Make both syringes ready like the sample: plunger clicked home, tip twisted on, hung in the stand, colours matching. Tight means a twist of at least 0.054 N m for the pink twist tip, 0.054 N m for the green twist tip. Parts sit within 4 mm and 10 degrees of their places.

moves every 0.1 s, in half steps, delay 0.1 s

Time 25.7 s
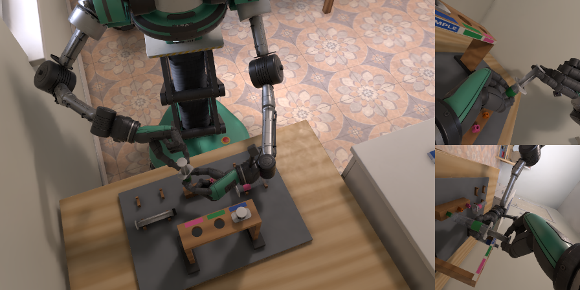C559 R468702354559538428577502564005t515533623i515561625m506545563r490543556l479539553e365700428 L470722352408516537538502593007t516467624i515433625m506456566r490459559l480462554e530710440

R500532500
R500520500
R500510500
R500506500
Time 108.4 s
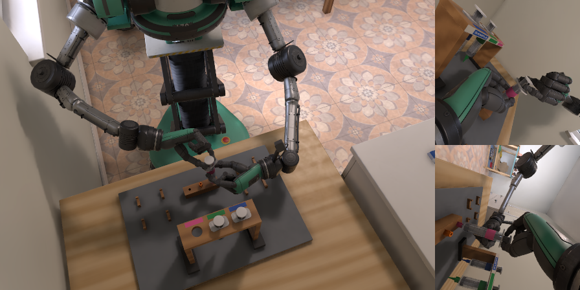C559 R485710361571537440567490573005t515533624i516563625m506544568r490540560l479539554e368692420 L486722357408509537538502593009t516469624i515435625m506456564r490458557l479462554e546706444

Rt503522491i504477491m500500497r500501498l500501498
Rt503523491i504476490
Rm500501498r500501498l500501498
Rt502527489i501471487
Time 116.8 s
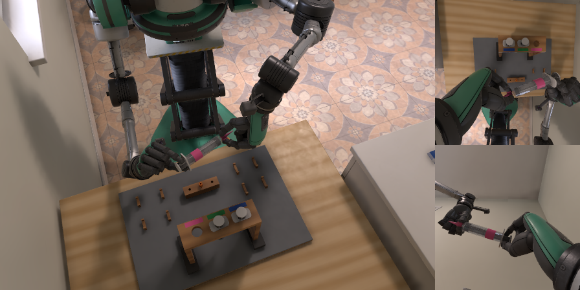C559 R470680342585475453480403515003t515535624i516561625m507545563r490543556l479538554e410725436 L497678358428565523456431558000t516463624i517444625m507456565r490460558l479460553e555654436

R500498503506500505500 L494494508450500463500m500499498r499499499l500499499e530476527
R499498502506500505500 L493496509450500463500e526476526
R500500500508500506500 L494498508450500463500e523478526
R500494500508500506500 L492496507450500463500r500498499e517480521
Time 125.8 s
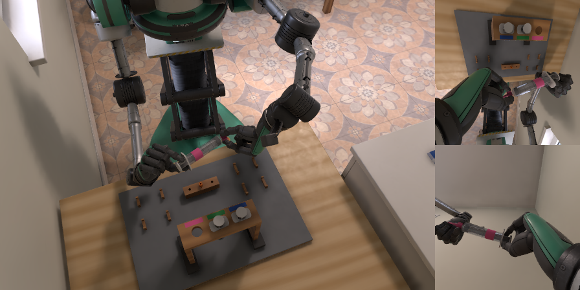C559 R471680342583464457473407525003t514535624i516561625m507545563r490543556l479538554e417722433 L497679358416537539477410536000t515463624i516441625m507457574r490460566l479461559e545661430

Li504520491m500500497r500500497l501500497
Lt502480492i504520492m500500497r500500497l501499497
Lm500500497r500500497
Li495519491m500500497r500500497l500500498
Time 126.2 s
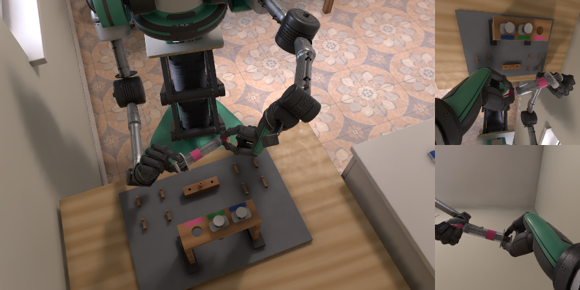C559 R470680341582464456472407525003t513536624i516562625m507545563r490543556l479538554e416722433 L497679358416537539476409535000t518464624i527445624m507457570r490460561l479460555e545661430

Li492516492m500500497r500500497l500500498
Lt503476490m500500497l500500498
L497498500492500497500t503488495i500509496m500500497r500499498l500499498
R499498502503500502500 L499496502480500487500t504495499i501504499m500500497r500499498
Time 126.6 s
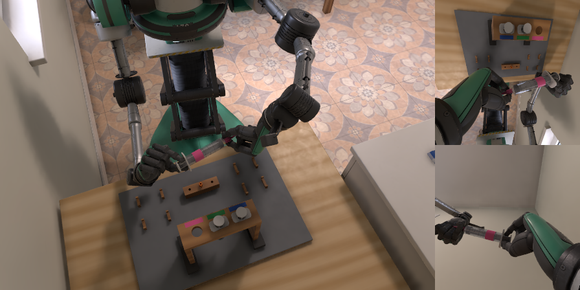C559 R471680342583464457473407525003t514535624i516562625m507545563r490543556l479538554e417722433 L497679358416537539476410536000t512457622i517450622m507456566r490460558l479460553e545661429

R499498502505500504500 L499492504467498477500t503506503i498492503m500500508r500500508l500501507
R499498502508500506500 L498490506457498468500t503501501i498497501r500500508l500501507
R499498502508500506500 L495492506452498464500t502502502i498494502m499500508r499500507l500501506e551486533
R499498502509500507500 L494494508450498463500t501497501
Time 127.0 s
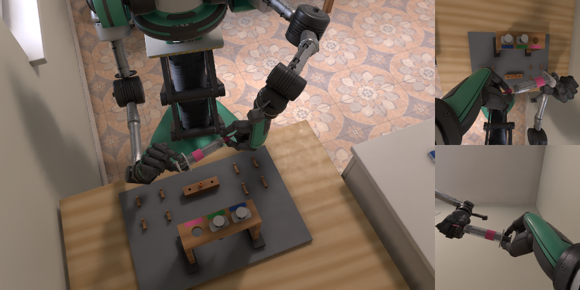C559 R471680342584469455476405521003t514535624i516562625m507545563r490543556l479538554e416724434 L496679358424560527461426556000t515460624i516445625m507457572r491460565l479461558e552661433

R499496502508500506500 L494494508450498463500
R499498502508500506500e479508507 L494494508449498462500t501497499i501505499
R499498502509500507500 L494494508449498462500t501491496i502512496m500500497r500500498l500499498
R499498502509500507500 L493496509450498463500t501492496i502511496r500500497l501500497
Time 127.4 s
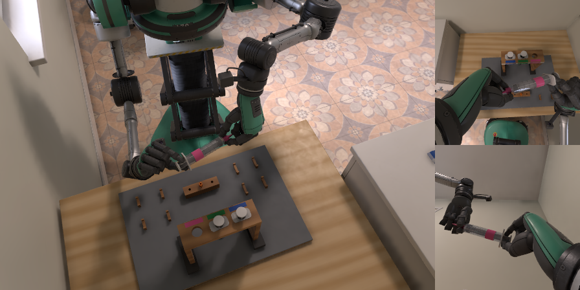C559 R470680342585474454479404516003t515535624i516562625m507545563r490543556l479538554e413725436 L496679358441581504447457573000t515458625i516442626m506457574r490460566l479461559e560658439

R499496502508500506500 L493498509450498463500t501491497i502509497m501500497l501499497
R500498500508500506500 L494500508450498463500t501491497m501500497r500500497l501499498
R500498500509500507500 L494500508450498463500i501509497m500500497r500500497l501499498e508492509
R500498500509502507500 L494502508450496463500m500500497l500500498e502492504
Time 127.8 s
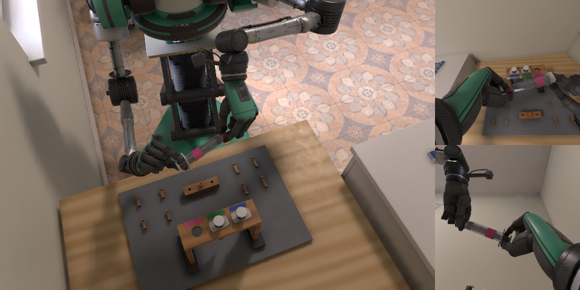C559 R470680342586482452484402509003t516535624i516561625m507545563r490543556l479538554e409726437 L496679358467589469440506580000t515457624i517446625m507457570r490460562l479460556e564657443

R499498502508502506500 L494502508449496462500m500500497r500500497l500500498e498498499
R499498502507500508500 L494504508447498463500m500500497l500500498e492504494
R500498500508500509500 L495506506449498462500m500500497r500499497l500499498e490508490
R500496500509500507500 L495504503450498463500m500500497l500499498e486508486
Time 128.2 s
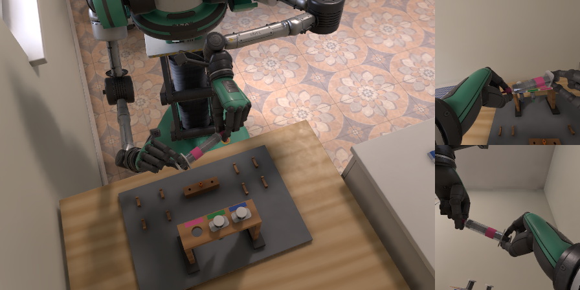C559 R470680342586488451489401504003t516535624i516561625m507545563r490543556l479538554e406727438 L496679359488580442445543571000t515458624i516447625m507457566r490460559l479460553e564656443

R499498502509500507500 L493508505450498463500t501490496m500499498r500499498
R499496502508500506500 L495506506447498463500t501487495i502512495r500499499l500499499
R500496500508502506500 L496508505447498463500t502485494i503514494m500499499e473512479
R500498500508502506500 L498508503449498462500t502483493i503516493r500499499e473508479
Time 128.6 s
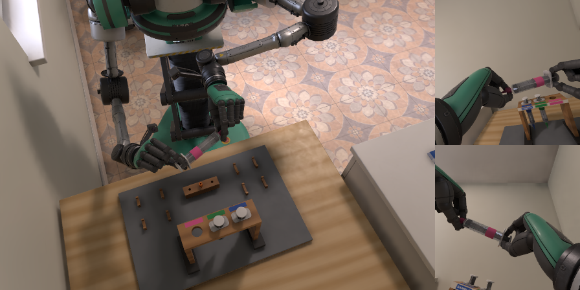C559 R470680342587497450494400497003t516535624i516561625m507545563r490543556l479538554e401727438 L495679359509552415463581545000t515457623i517447624m507456564r490459557l478458551e561659440

R500498500508502506500 L497508500452498464500t502482493i503516493r500499499e473508479
R500498500508500506500 L497508500458498469500t502481492i502518492r500499499e478516483
R500498500e494498501 L497504500469498478500t502481491i501519491e486522489
R502496501502500501500e508502503 L497502500483500489500
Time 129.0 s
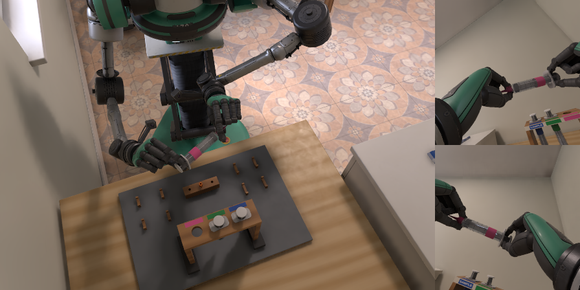C559 R470680342586503450499400492003t515535624i516561625m507545563r490543556l479538554e397727438 L495680359519520404484597517000t515455623i521447625m507455563r490458556l478458551e556661436

Re511504506 Lt503485494i500516493e502516501
L502500501498500499500
hold
Lt504484493
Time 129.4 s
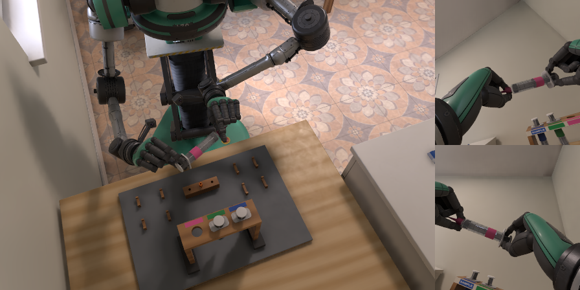C559 R471679342586504450499400491003t515535624i516561625m507545563r490543556l479538554e398727438 L495680359519515403487598512000t513456623i517447625m507455563r490457556l478458551e556664435

L500498500
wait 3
L500498503
hold
hold
Lt503487495i502513495
Lt503493497i501507497
Lt502495498i501506498
Lt501498499i501502499
Lt500499500i500499500
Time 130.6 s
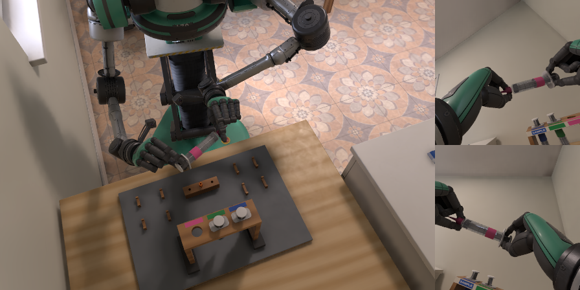C559 R470679342586503450499400491003t515535624i516561625m507545563r490543556l479538554e398727438 L495680359519515403487598512000t513457623i517447625m507455563r490457556l478458551e556664436

Lt500501500
Lt500501500i500499500
Lt500502500i500498500
L500498500t500507500i499494500m500500502r500501501l500501501
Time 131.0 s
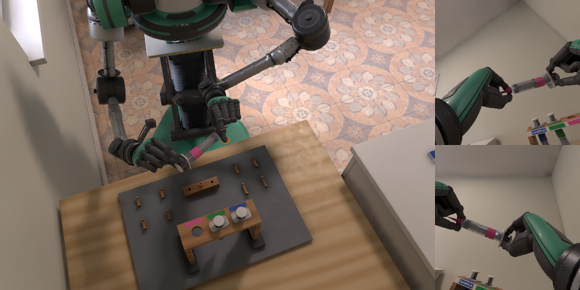C559 R470679342586504450499400491003t515535624i516561625m507545563r490543556l479538554e398727438 L495680359519515403487598512000t513458623i517445625m507455563r490457556l478458551e556664436

Lt501513501i498486500m500500504r500503503l500500503
Lt502514501i499485500m500501504r500502506l500501504
Li499491500m500501507l501503504
Lt501505500i500499500m500500504r500500503l501502504
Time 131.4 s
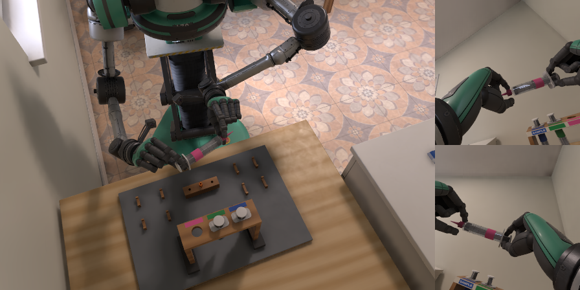C559 R470679342586504450499400491003t515535624i516561625m507545563r490543556l479538554e398727438 L495679359519515403487598512014t514471624i515430625m507456567r490460560l478459555e556664436

Lm500500506r500500502
Lm500500502r500500502
Lm499500502r500500502l500500502
Lt500501500m499500501r500500502
Lr500500502
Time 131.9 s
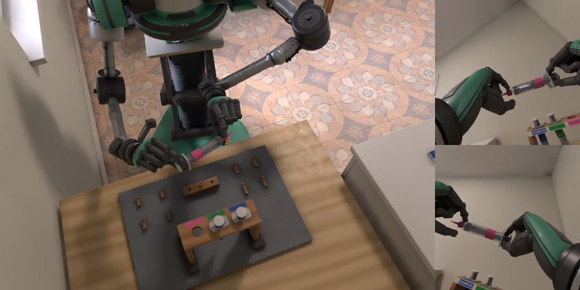C559 R470679342586504450499400491003t515535624i516561625m507545563r490543556l479538554e398727438 L495679359519515403487598512016t515474624i515431625m506456573r490460564l478461558e556664436

Lm500500501
hold
L500498500506500505500
R499500502497500498500 L500494500518500512500
R499500502494500495500 L500492500532500521500
R502502501492500494500 L502490501542500528500
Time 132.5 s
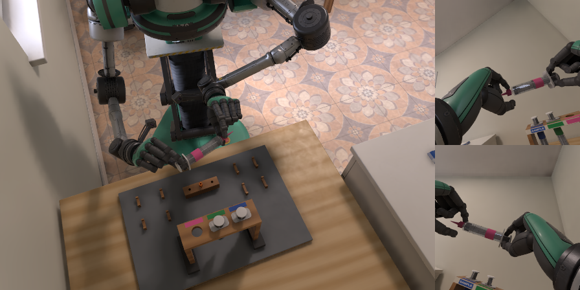C559 R470679342586503450499400492003t515535624i516561625m507545563r490543556l479538554e399727439 L495679359519520404483597517017t515475624i515431625m506456574r490460566l478461559e557664436

R502502501491500493500 L502488501546500532500e519484515
R502502501489500491500 L501488498548500533500e517480514
R502500501489500491500 L502488497548502533500e513482513
R500502500491500493500 L502490497551502533500
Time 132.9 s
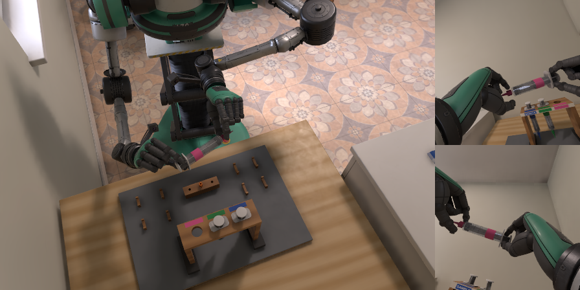C559 R470680342586495450493400499003t515535624i516561625m507545563r490543556l479538554e404728439 L495678359511552415464582545017t515475624i515431625m506456574r490460566l478461559e560661439

R500500500491500493500 L504490495551502533500
R500500500491500493500 L504492495549502534500
R500500500491500493500 L505494494549500534500
R502502501491500493500 L506494492549500534500e503492502
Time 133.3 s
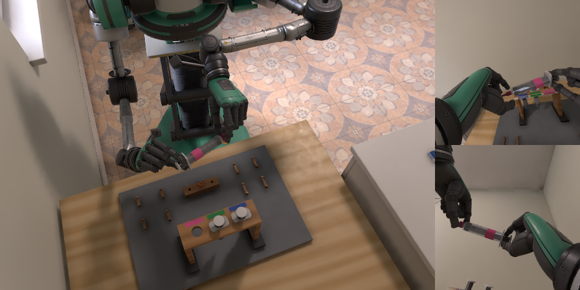C559 R470680342586487450488401505003t515535624i516561625m507545563r490543556l479538554e409728439 L495678359495578438448551569017t515475624i515431625m506456574r490460566l478461559e563660441

R500502500491500493500 L506494492548502533500e497486500
R500502500488500493500 L506496492547502535500
R500498500488500493500 L506496492548502536500
R500502500491500493500 L506502492548502536500
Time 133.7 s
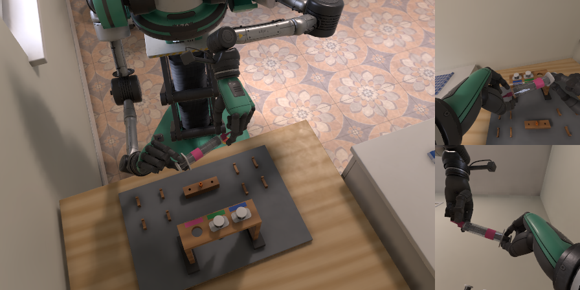C559 R470679342585479451483402513003t515535624i516561625m507545563r490543556l479538554e413726438 L496677358474590466441512580017t515475624i515431625m506456574r490460566l478461559e563658441

R501500498491498493500 L506500492547502535500
R501502498491498493500e506494487 L506502492547502535500
R500500500491500493500 L506502492548502536500
R500502500491500493500e500492487 L506504492548500536500
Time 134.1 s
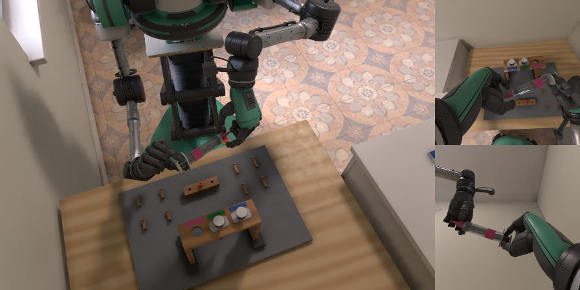C559 R470679342584471454477405519003t515535624i516561625m507545563r490543556l479538554e415724436 L496677358451587497444471578017t515475624i515431625m506456574r490460566l478461559e560659439

R502498501488500493500 L506504492547500535500
R500500500488500493500e501486483 L505506494547502535500
R500502500491500493500 L505510494545502536500
R500500500491500493500e498486483 L505510494545500536500
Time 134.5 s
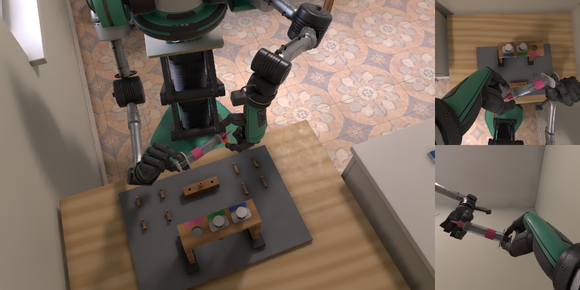C559 R471680342582463456473408526003t515535624i516561625m507545563r490543556l479538554e416722433 L496678357431568524457434562017t515475624i515431625m506456574r490460566l478461559e553661434

R500500500491500493500 L505508494542500534500
R500500500492500494500 L502508497538500530500
R500502500495500496500 L501506498527500521500
L501504498515500510500
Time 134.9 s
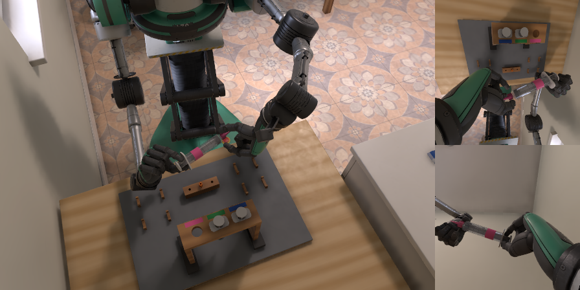C559 R470680342580456458468411532003t515535624i516561625m507545563r490543556l479538554e417720430 L497679357418540540476411539017t515475624i515431625m506456574r490460566l478461559e543662429

R500498500498500499500 L500500500506500502500
hold
L502498501
hold
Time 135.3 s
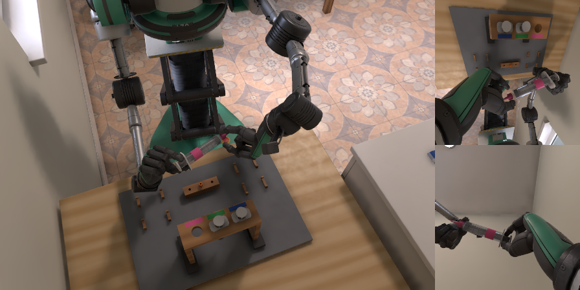C559 R470680342579455459467412533003t515535624i516561625m507545563r490543556l479538554e417719429 L497679357416533543480407532017t515475624i515431625m506456574r490460566l478461559e539661427

hold
L499498502503498500500t500498500i499501500
L498494503506496499500t501497500i500501500
L499492504507496498500t501490498i501509498m500500499r500500499l501500499
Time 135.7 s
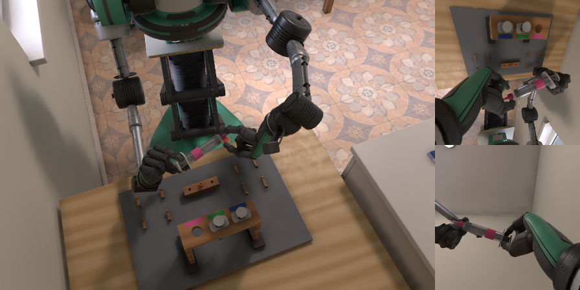C559 R470680342579455459467412533003t515535624i516561625m507545563r490543556l479538554e417719429 L497679357416533543480407532016t515475624i515431625m506456574r490460566l478461559e539661427

L499492504507496498500t501500500i500501500m500500501r500500501l501500500
Lt501493499i501507499m500500499r500500499l500500499
Lt499504501i499498501m500500501r500500501l500500501
Lt500496499i500503499m500500499r500499500
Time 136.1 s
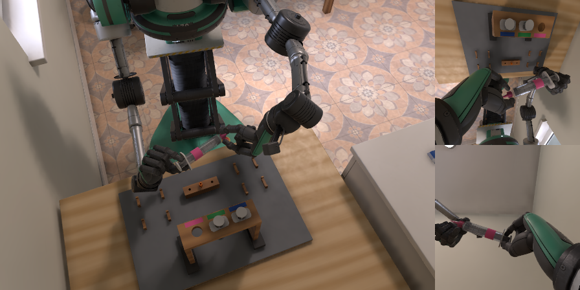C559 R470680342579455459467412533003t515535624i516561625m507545563r490543556l479538554e417719429 L496677358415532542478406527009t516470624i516435625m506457574r490460566l479461559e538660427

Lt499504501i499497501m500500501r500500501
hold
Lt500498501i500501501
Lt500495500i500504500
Lt500494500i500505500
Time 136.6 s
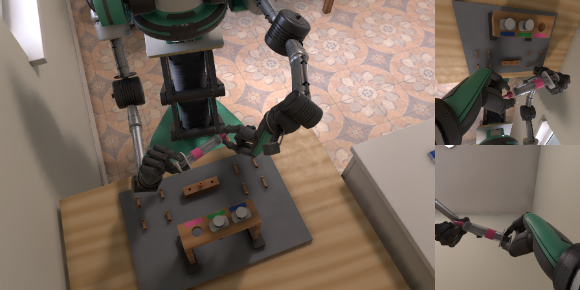C559 R470680342579455459467412533003t515535624i516561625m507545563r490543556l479538554e417719429 L497677357415532542478406527009t515470625i515435626m506457574r490460566l479461560e538660427

Lt500495500i500505500
Lt500496500i500505500
Lt500496500i501506500
Lt500497499i501504499
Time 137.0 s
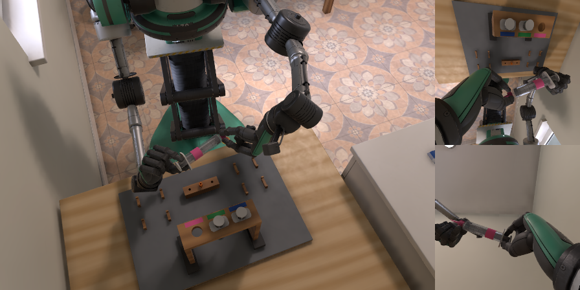C559 R470680342579455459467412533003t515535624i516561625m507545563r490543556l479538554e417719429 L497678357415532542478406527002t515465625i515440626m506457574r490460566l479461560e538660427

Lt501491497i502509497m500500498r500500498l500500498
Lt501485494i502514494m500500497r500500497
Lt501484494i502515494m500500497l501500497
Lt501487495i502513495m500500497r500500497
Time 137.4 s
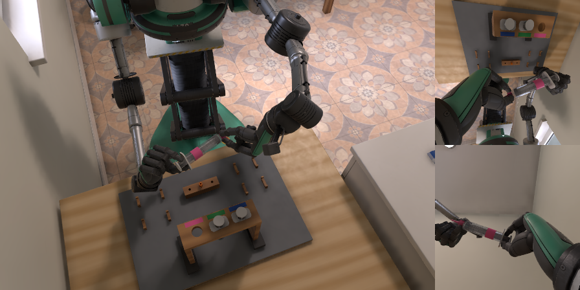C559 R470680342579455459467412533003t515535624i516561625m507545563r490543556l479538554e417719429 L497678357415532542478406527000t516463624i516442625m506456573r490460564l479461558e538660427

Lt501488496m500500497r500500497l501499497
Lm500500497r500500497
Lt501487496m500500497r500500497l500500498
Lt501486495i502513495m500500497r500500497l500500498
